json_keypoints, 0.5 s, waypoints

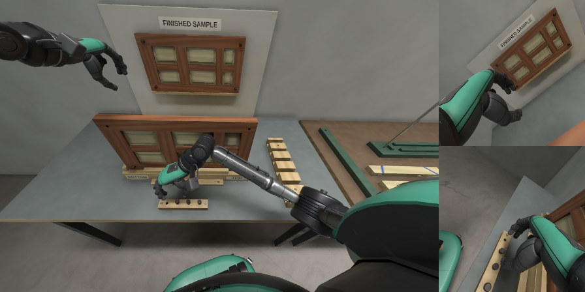R 373 37 852, -14 5 -99, 30 95 0, 52, tips 15 13 125, 24 80 126, 6 81 126, -10 41 65, -21 39 59. L 626 116 1145, 38 -20 -90, -80 41 -43, 42, tips 15 -18 124, 23 -75 125, 6 -75 125, -10 -40 66, -22 -39 60. Base. Head -18 41. Camera 122 -26 1324, 65 -23 -72, -31 -95 3
{"right": {"points": [390.0, 31.1, 970.9, 362.4, 2.2, 852.1, 384.1, 71.1, 852.3], "thumb": [14.5, 13.0, 124.7], "index": [24.0, 80.1, 125.5], "middle": [5.9, 80.6, 125.6], "ring": [-10.3, 40.8, 65.4], "little": [-21.2, 39.4, 59.3]}, "left": {"points": [579.8, 140.1, 1252.8, 601.2, 129.2, 1131.2, 650.7, 103.6, 1157.9], "thumb": [14.7, -18.2, 124.0], "index": [23.4, -74.8, 125.1], "middle": [6.5, -75.2, 125.4], "ring": [-10.0, -40.0, 66.1], "little": [-21.6, -38.7, 59.6]}, "base": [0.0, 0.0, 0.000], "head": [-0.314, 0.716]}

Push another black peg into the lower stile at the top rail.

{"right": {"points": [391.7, 27.8, 962.7, 362.6, 3.9, 844.3, 381.9, 64.8, 844.5], "thumb": [14.5, 20.1, 124.7], "index": [24.0, 75.1, 125.5], "middle": [5.9, 75.6, 125.6], "ring": [-10.4, 41.0, 64.8], "little": [-21.7, 39.2, 59.3]}, "left": {"points": [579.7, 140.5, 1252.8, 601.0, 129.5, 1131.2, 650.6, 104.0, 1157.9], "thumb": [14.8, -18.6, 123.9], "index": [23.4, -75.5, 125.0], "ring": [-10.0, -40.0, 65.9], "little": [-21.4, -38.6, 59.6]}}
